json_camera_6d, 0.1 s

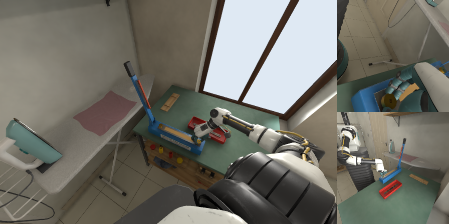R 191 181 788, 0 69 72, -98 13 -12, 19, tips 14 29 124, 24 64 125, 6 63 125, -10 40 59, -21 40 54. Base. Head -33 46. Camera 793, 0 -69 -72
{"arm": {"position": [0.191, 0.181, 0.788], "rotation": [0.181, 0.707, -0.683, -0.983, 0.132, -0.124], "gripper": 0.019, "thumb": [0.014, 0.029, 0.124], "index": [0.024, 0.064, 0.125], "middle": [0.006, 0.063, 0.125], "ring": [-0.010, 0.040, 0.059], "little": [-0.021, 0.040, 0.054]}, "base": [0.000, 0.000, 0.000], "head": [-0.569, 0.808]}

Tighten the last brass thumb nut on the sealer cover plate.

{"arm": {"position": [0.192, 0.181, 0.788], "rotation": [-0.201, 0.711, -0.674, -0.980, -0.145, 0.138], "gripper": 0.004, "thumb": [0.017, 0.047, 0.118], "index": [0.023, 0.055, 0.122], "middle": [0.006, 0.054, 0.121], "ring": [-0.010, 0.041, 0.057], "little": [-0.021, 0.040, 0.052]}, "base": [0.000, 0.000, 0.000], "head": [-0.569, 0.807]}
